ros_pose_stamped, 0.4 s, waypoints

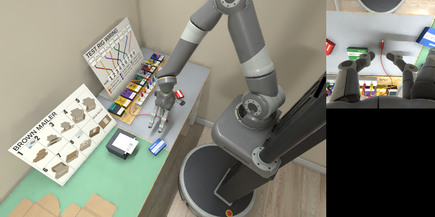R 443 122 883, 0 0 -100, -22 97 0, 31, tips 0 -28 176, 30 125 157, 0 26 178, -30 124 157. Base. Camera 63 595 1777, 37 -44 -82, -76 -65 0
pose: {position: {x: 0.4428, y: 0.1219, z: 0.8833}, orientation: {x: -0.113, y: 0.994, z: -0.001, w: 0.000}}
gripper: {position: 0.0309}
thumb: {thumb_x: 0.0000, thumb_y: -0.0280, thumb_z: 0.1760}
index: {index_x: 0.0303, index_y: 0.1246, index_z: 0.1570}
middle: {middle_x: 0.0000, middle_y: 0.0262, middle_z: 0.1782}
ring: {ring_x: -0.0303, ring_y: 0.1245, ring_z: 0.1572}
base: {forward: 0.0000, left: 0.0000, turn_left: 0.000}

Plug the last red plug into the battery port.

pose: {position: {x: 0.4414, y: 0.1222, z: 0.8651}, orientation: {x: -0.114, y: 0.994, z: 0.000, w: 0.000}}
gripper: {position: 0.0310}
thumb: {thumb_x: 0.0000, thumb_y: -0.0281, thumb_z: 0.1760}
index: {index_x: 0.0303, index_y: 0.1247, index_z: 0.1574}
middle: {middle_x: 0.0000, middle_y: 0.0260, middle_z: 0.1782}
ring: {ring_x: -0.0303, ring_y: 0.1247, ring_z: 0.1570}
base: {forward: 0.0002, left: 0.0000, turn_left: 0.000}
